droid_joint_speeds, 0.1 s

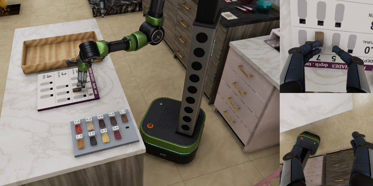R joints 2 39 51 36 -108 65, 663 -179 98, 2 1 -100, 47 -88 0, 126, tips 0 -75 146, 12 74 147, -12 74 147. L joints 56 4 95 43 -94 72, 405 545 50, 23 19 -95, 63 -77 0, 32, tips 0 25 145, 12 -24 146, -12 -24 145. Torso joints 772. Base. Camera -257 1334 845, 29 -69 -67, -93 -38 0

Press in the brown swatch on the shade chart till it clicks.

[-0.01, 0.03, -0.06, -0.01, 0.02, -0.01, 0.00, 0.000, 0.000, 0.000, 0.000, 0.000, 0.000, 0.000, 0.000, 0.000, -0.01, 0.02, -0.12, -0.01, 0.07, -0.06, 0.74, 0.000, 0.000, 0.000, 0.000, 0.000, 0.000, 0.000, 0.000, 0.000, -0.001, 0.000, 0.001, 0.01]
